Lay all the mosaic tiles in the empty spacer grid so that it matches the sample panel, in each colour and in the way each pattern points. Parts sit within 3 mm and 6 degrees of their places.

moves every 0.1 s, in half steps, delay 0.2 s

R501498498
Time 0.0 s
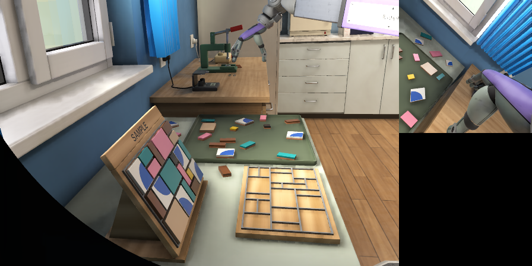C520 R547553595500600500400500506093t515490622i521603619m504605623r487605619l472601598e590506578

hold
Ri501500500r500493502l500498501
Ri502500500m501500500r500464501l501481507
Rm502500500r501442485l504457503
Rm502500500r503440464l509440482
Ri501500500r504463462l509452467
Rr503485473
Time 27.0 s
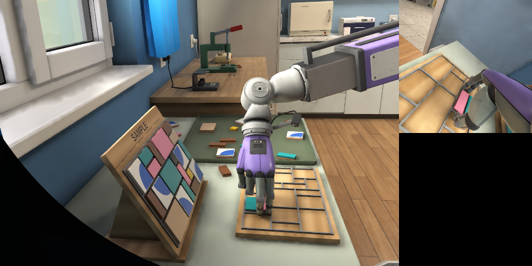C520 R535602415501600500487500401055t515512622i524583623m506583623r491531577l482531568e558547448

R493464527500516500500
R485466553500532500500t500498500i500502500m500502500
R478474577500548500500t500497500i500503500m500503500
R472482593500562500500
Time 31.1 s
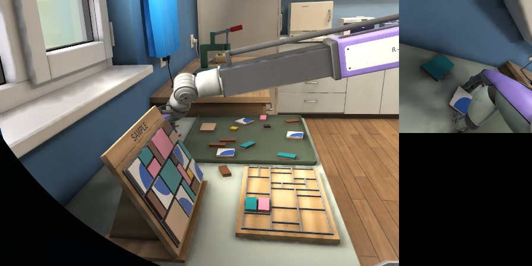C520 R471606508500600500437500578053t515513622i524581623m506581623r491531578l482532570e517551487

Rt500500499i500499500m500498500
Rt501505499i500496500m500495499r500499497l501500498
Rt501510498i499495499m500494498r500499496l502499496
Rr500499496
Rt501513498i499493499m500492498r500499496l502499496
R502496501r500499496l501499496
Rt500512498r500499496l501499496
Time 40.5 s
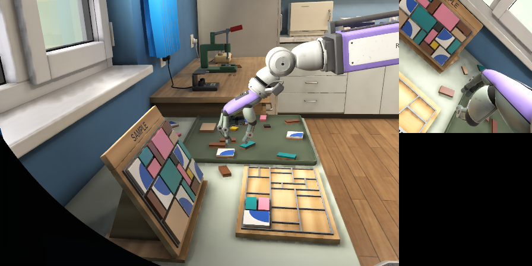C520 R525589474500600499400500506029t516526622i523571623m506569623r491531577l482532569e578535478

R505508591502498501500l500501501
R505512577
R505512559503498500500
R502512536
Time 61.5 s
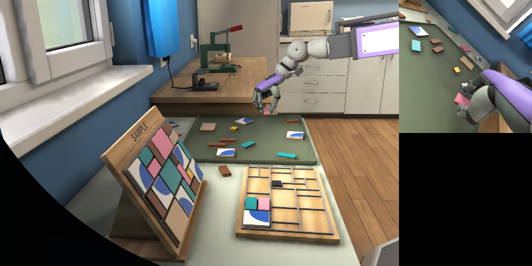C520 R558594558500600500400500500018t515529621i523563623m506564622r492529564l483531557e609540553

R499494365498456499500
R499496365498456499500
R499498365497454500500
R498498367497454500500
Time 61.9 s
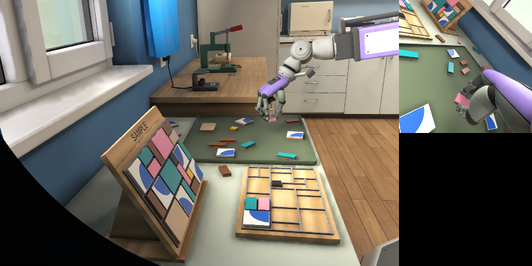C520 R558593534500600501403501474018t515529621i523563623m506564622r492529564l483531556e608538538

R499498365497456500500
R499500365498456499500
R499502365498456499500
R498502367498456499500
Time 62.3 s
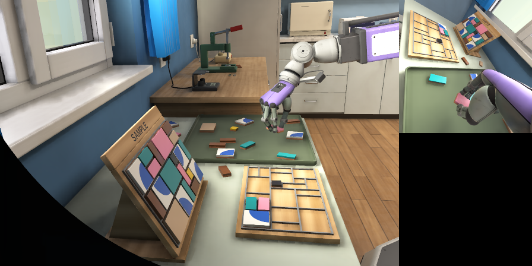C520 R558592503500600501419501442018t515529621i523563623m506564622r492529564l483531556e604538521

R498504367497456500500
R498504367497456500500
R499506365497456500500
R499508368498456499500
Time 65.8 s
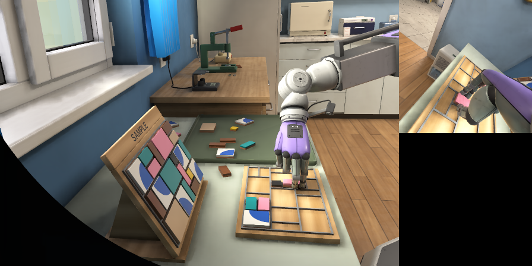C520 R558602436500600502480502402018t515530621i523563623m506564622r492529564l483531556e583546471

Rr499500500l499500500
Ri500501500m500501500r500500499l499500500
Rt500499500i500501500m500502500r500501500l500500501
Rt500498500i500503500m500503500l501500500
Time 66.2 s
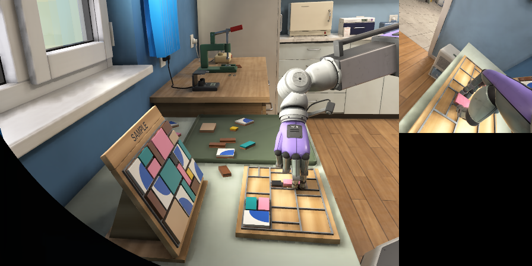C520 R558602436501600502480503402021t515528622i524564623m506565622r492528565l483531556e583546471

Rt500498500m500504500
hold
Rt500501500
hold
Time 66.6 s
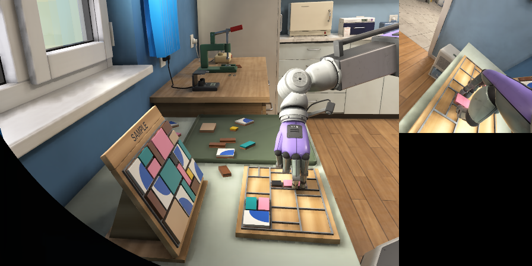C520 R558602436501600502480503402025t515526621i524566623m506567622r492529565l483531556e583546471

hold
R502486501
R501472506500502500500
R494462525500512500500t500499500i500502499r500500504l500501504
R489462551500524500500i500503499r499501507l500500506
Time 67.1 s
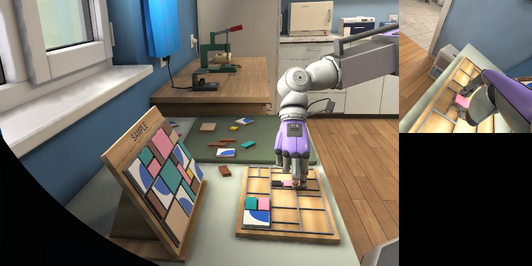C520 R558601436501600502480503402026t515527621i524567623m506569622r492529565l483531556e583546471

R482470582499538502500t500497501i500504500m500502501r499501505l500500507
R477478603499548502500i500503500r500501503l500500509
R474484618500556500500r500501503
R472490624500560500500t500499500m500501500r500501503l500501505
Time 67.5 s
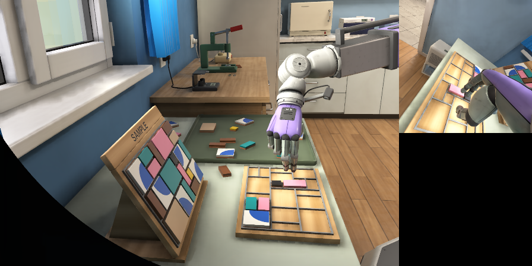C520 R555594449501600502461502408030t515525622i524571623m506570623r491530571l483531563e585540478

R471494626499562502500r499501503l500500504
R470496628502562501500r500500502l500501502
R470498630502562501500r500500502l500501502
R471498626502560501500l500501502
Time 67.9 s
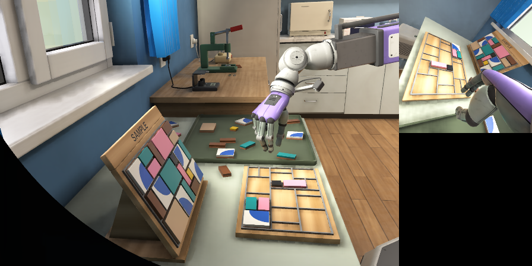C520 R548592474502600500426501433032t515524622i524571623m506571623r491531576l482531569e590538496

R471500626502562501500
R471502626503562502500
R471504629503562502500
R470506628502562501500
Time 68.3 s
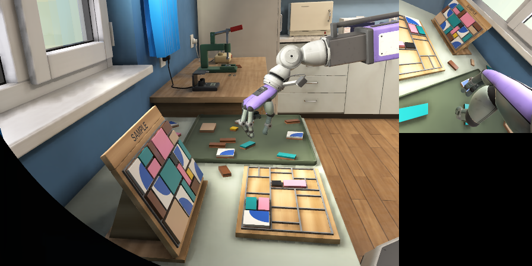C520 R542592500502600499404501471032t515524622i524571623m506571623r491531578l482532570e591538510

R470508628502562501500
R471510626503560502500
R472512617504556501500
R474514604503552500500
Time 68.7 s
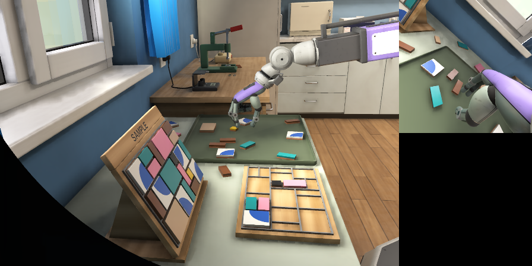C520 R536594523501600498400501509032t515524622i524571623m506571623r491531578l482532570e588540522

R480514581502540501500
R485516563503530502500
R493516539504520501500
R496512519503510500500
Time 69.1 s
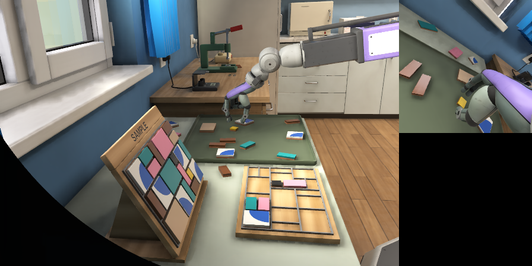C520 R530597545500600498411501545032t515524622i524571623m506571623r491531578l482532570e581542532

hold
R500500503
hold
hold
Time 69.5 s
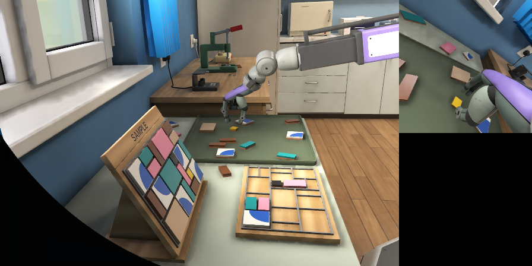C520 R529599549500600500414500551032t515524622i524571623m506571623r491531578l482532570e579545534

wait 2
R501516498
R501530498
R501530498
R502520501
R502508501
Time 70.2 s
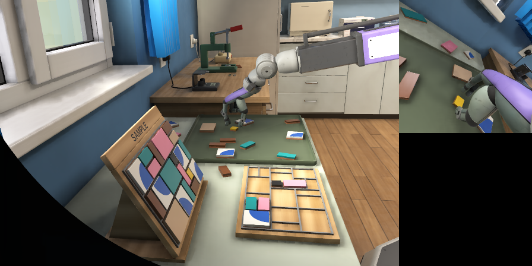C520 R529602549500600500414500551032t515524622i524571623m506571623r491531578l482532570e579547533

hold
Rt500502500i500499500m500498500
Rt500506500i500496500m500495500
Rt500509500i500492500m500491500
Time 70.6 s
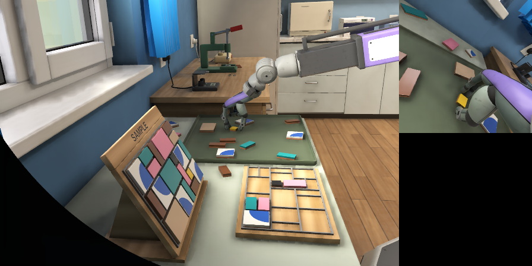C520 R529605549500600500414500551032t515524622i524571623m506571623r491531578l482532570e579550533

Rt500505500i500491500m500495500
R502500501t500505500i500495500m500495500
Rt500503499i500499500m500498499
Rt501508497i499498499m500496498r500499498l501500499
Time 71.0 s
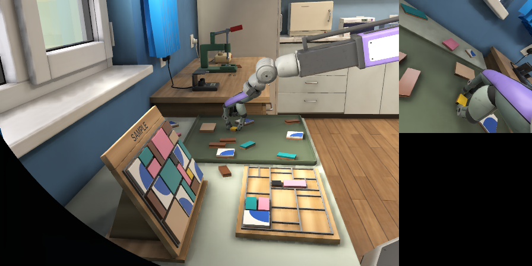C520 R529605549500600500414500551020t515529623i524564623m506565623r491531578l482532570e579550533

Rt501512496i499495499m499494498r500499496l502499496
Rt501513496m499494498
R502498501i499494499m500493498r500499496l502499496
Rr500499496l501499496
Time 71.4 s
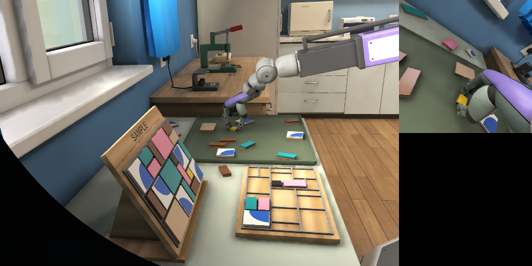C520 R529605549500600500414500551019t515530622i524565623m506564623r492531576l482532568e579550533

R502496501r500499496l501499496
Rr500499496l501499496
R500492500r500499496l501500496
R500488500r500499496
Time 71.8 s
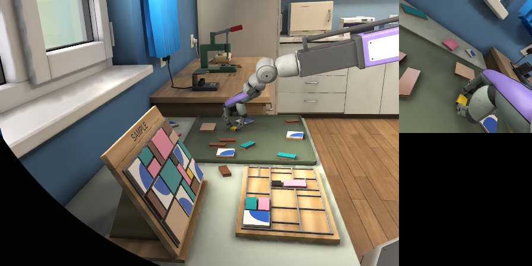C520 R529605549500600500414500551018t515530622i524564623m507564623r492530572l483530563e579550533

R502482501r500499496
R503476500r500499496l500501498
R503470500
R502470501
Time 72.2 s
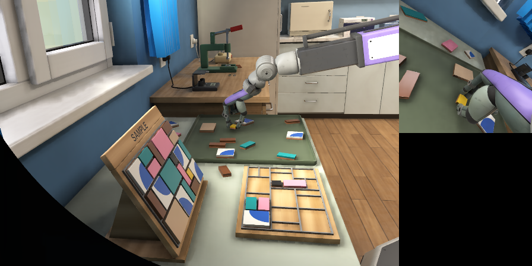C520 R529603549500600500414500551018t515530622i524564623m507564623r492528568l484530559e579548533

R502480501m499493497r500501497
R502492501
hold
hold
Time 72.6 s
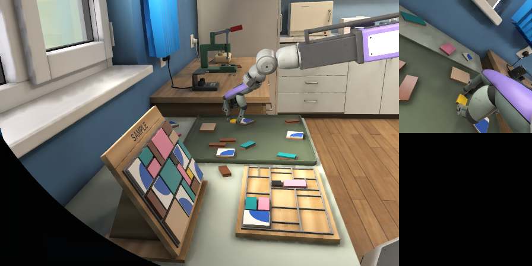C520 R529598549500600500414500551018t515530622i523564623m507564623r492528565l483531557e579544533

R504490491
R509484477500498500500
R515480454500496500500
R520482433500492500500
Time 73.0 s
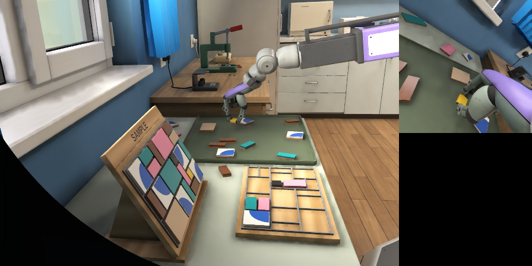C520 R529597548500600500414500551018t515530622i523564623m506564623r492529565l483531557e579543533

R526484411500490500500
R532488395500488500500
R535490383499486502500
R537492377499486502500
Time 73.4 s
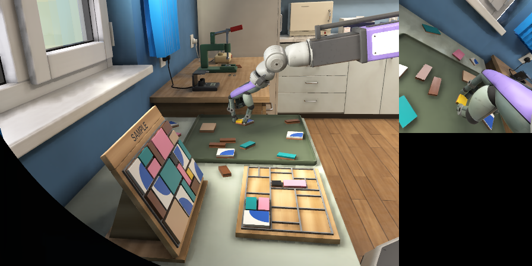C520 R534594532500600501411500546018t515530622i523564623m506564623r492529565l483531557e584540522

R539494374498486499500
R538496373498486499500
R538498373497486500500
R538500373497486500500
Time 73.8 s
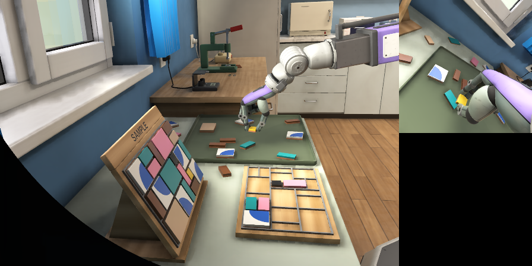C520 R541592507499600501407499537018t515530622i523564623m506564623r492529565l483531557e593539504

R536502374498486499500
R536504374498484499500
R536506374497484500500
R537508377497486500500
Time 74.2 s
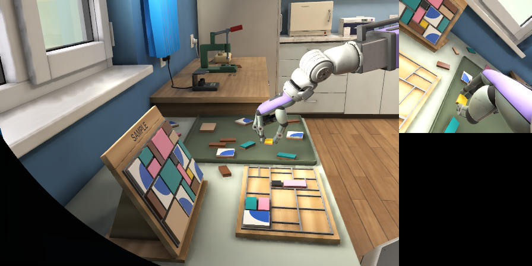C520 R549593480499600501404499528018t515530622i523564623m506564623r492529565l483531557e601539484

R534512385498488499500
R529514399498488499500
R524516417497490500500
R520516440497492500500
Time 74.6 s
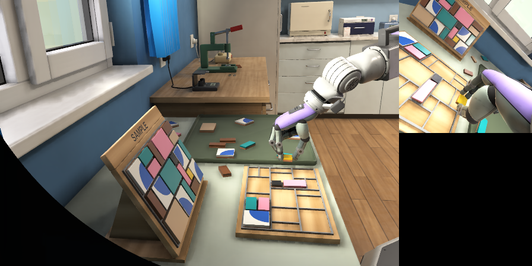C520 R557595455499600500402499518018t515530622i523564623m506564623r492529565l483531557e608541466

R511516466
R506512485
R501506496
hold
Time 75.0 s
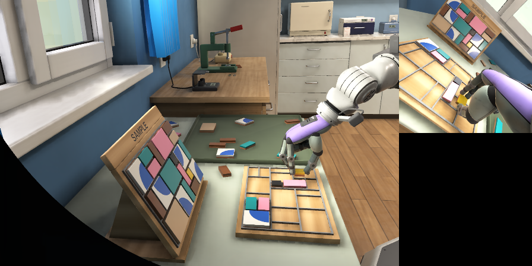C520 R560598444498600500401498514018t515530622i523564623m506564623r492529565l483531557e611544456

hold
R502498501
hold
Rt500512496m500494498
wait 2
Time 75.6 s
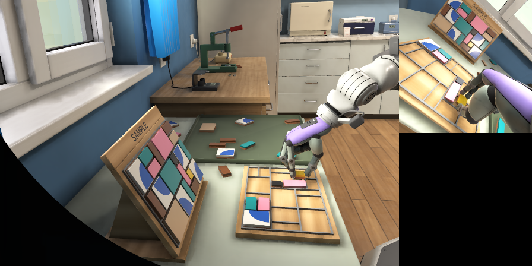C520 R560599443498600499401499514018t515530622i523564623m506564623r492529565l483531557e611544456

R500498503
hold
hold
hold
R502506501511500508500
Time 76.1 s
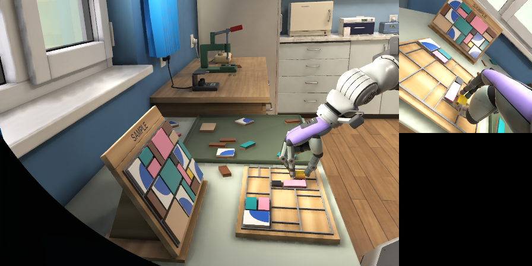C520 R560599443499600499401499514018t514531622i523564623m507564623r492529565l483531557e611544456

R503510500520502517500
R504510498517502514500
R503508500
R503504500
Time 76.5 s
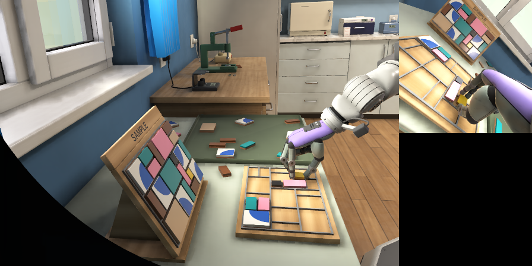C520 R560601443491599508401490514018t514531622i523564623m507564623r492529565l483531557e613547453

R504500498498500499500
R502500501487500491500
R498502506479500485500
R497500508481500489500
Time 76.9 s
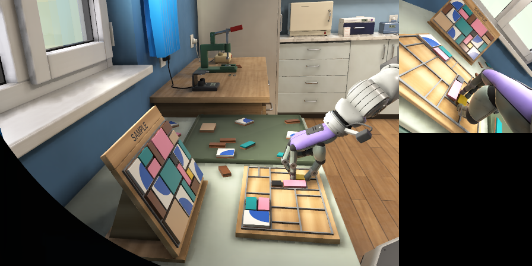C520 R561602443491599509402490514018t514531622i523564623m507564623r492529565l483531557e614549452

Rt501509497i500496499m499495498
Rt500503499i500499499m500498499r500500499
Rt500499500i500501500m500501500r501500500
Rr499500500
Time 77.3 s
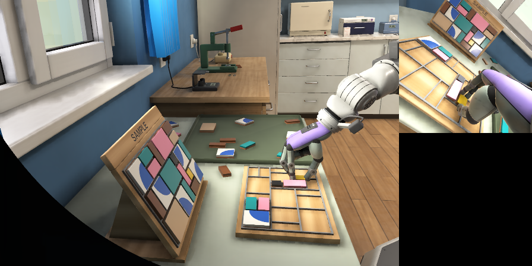C520 R560602443498600498401498515019t514530622i524564623m506564623r492529565l483531557e611547456

Ri500501500m500501500r499500500
Rt500499500i500501500m500501500
Rt500497500i500503500m500503500r500500499
Rt500496500i500503500m500503500
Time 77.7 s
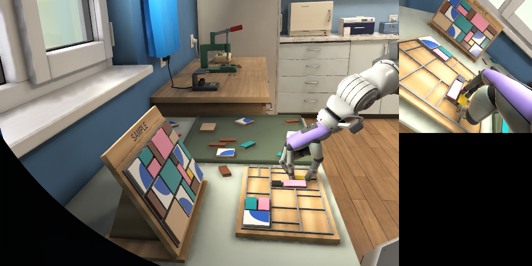C520 R560602443498600498401498515022t514529622i524566623m507566623r492529565l483531557e611547456

Rt500498500m500503500r500500503l500500503
Rr500501506l500499506
Rt501500500l499500509
Rl500500505
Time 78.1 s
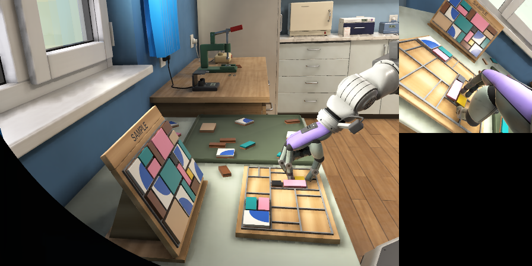C520 R560602443498600498401498515028t514526622i524569623m507569623r492529567l483531558e611547456

Rr499501503l500501503
Rr499501503l500501502
Rr499501503l500501502
R499496502r500501503l500501502
R499486502r500501503l500501502
R499474504l500501502
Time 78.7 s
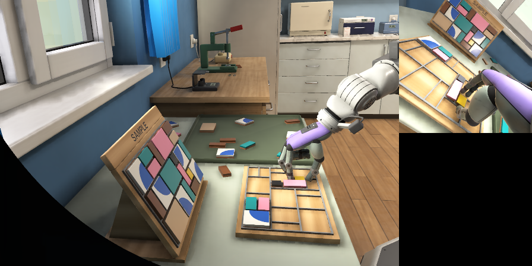C520 R560602443498600498401498515029t515526622i524569623m507570623r491530574l482531566e611547456

R492464521500498500500r500500502l500501504
R481460545t500499500i500502500m500501500l500500503
R467466572501498498500t500495500i500505500m500505500l500500501
R457476590501498498500t500492500i500508500m500508500l500500501
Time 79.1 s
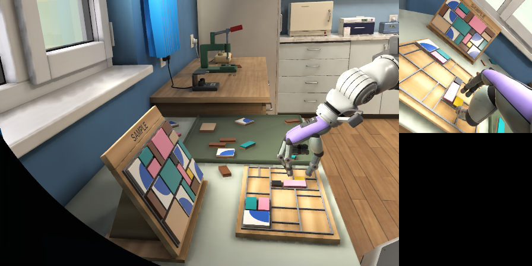C520 R559598445498600498401498514029t515526622i524569623m507570623r491531577l482532569e610543458

R451486602500496500500t500490500i500510500m500510500
R449490608502496501500t500489500i500511500m500511500
R448494613502496501500t500491500i500508500
R447498614i500505500
